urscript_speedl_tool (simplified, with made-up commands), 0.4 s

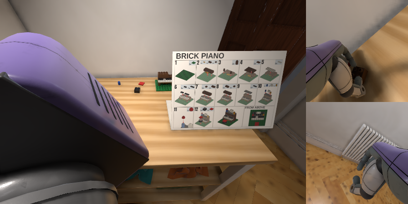R 527 65 -347, 1 100 0, 98 0 -18, 7, tips 17 31 107, 18 63 108, 6 44 74, -10 40 66. L -562 374 317, 0 100 0, 99 0 -13, 15, tips 17 -25 107, 17 -67 108, 6 -44 72, -10 -40 63. Base. Head 60 40. Camera 391, 0 64 76, 100 0 0

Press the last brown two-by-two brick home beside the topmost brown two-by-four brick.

right: speedl(in_tool([0.000, 0.000, 0.000, 0.00, 0.00, 0.00]), a=5)
right: rq_move(238)
right: set_thumb([0.000, 0.000, 0.000])
right: set_index([0.000, 0.000, 0.000])
right: set_middle([0.000, 0.000, 0.000])
right: set_ring([0.000, 0.000, 0.000])
left: speedl(in_tool([0.055, 0.068, -0.073, 0.03, -0.02, 0.14]), a=5)
left: rq_move(253)
left: set_thumb([0.000, 0.000, 0.000])
left: set_index([0.000, 0.000, 0.000])
left: set_middle([0.000, 0.000, -0.012])
left: set_ring([0.000, -0.001, -0.010])
set_base([0.000, 0.000, 0.000])
set_head([0.00, 0.00])
